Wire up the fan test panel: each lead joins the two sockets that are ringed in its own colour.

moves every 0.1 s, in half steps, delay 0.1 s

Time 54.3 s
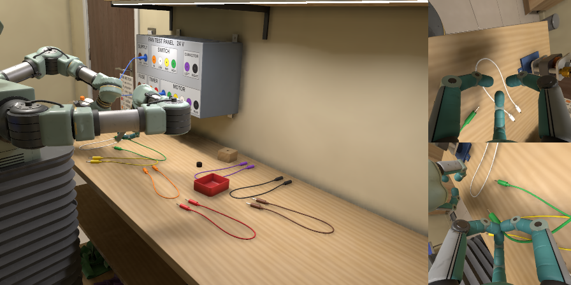C519 R417615583450577540558564450001t500494630i509504633m491504633e477566496 L381615614451580534435440546024t500520633i517490633m483490633e345548611

R509482370500522504500e495386382 L629482459502484499500
R508484385500516504500t500505497i487494490m513494490e490416394 L627490450502484499500
R505486411499510503500t500506497i486493489m514493489e491450418 L618508450499484498500
R502490437498506501500e496474437 L603530456499486498500
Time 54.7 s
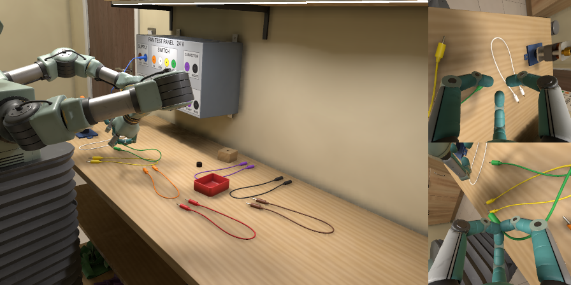C519 R419612561454575547549566443001t500494629i509504633m491504633e478545475 L403612608447579530431439540024t500520633i517490633m483490633e366548596

R499494462t500504498i489495492m511495492e497490466 L565552473501490497500
Re498498487 L523564493
Rt500504498 L494558505
L482544509
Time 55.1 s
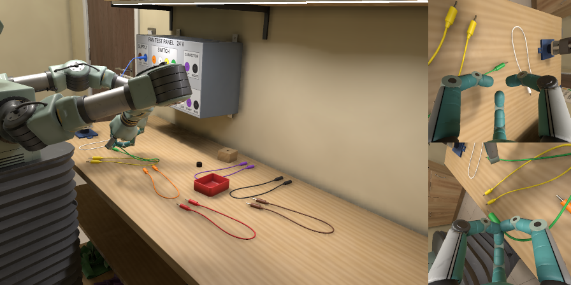C519 R420611552454575548547566441001t500494630i509504633m491504633e476541466 L417619602446580527429439535024t500520633i517490633m483490633e379558583

L485524505
L491510500
hold
hold
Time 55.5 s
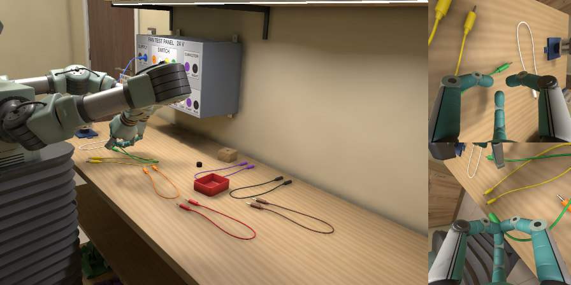C519 R420611553454575548547566441001t500494630i509504633m491504633e476541466 L415626603446580527428440535024t500520633i517490633m483490633e378561586

hold
hold
hold
hold
R496498500 L495496498
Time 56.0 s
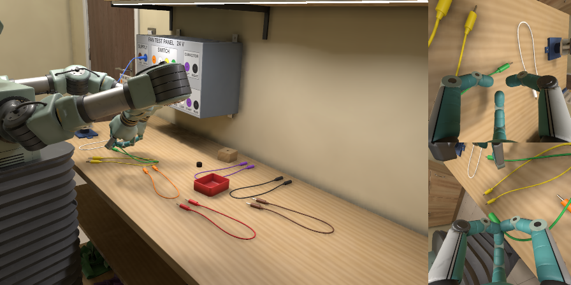C519 R420611553454575547547566441001t500494630i509504633m491504633e476541466 L415626603446580527428440535024t500520633i517490633m483490633e378561586

R494498501
hold
L496498500
hold
R497498499 L496498500
hold
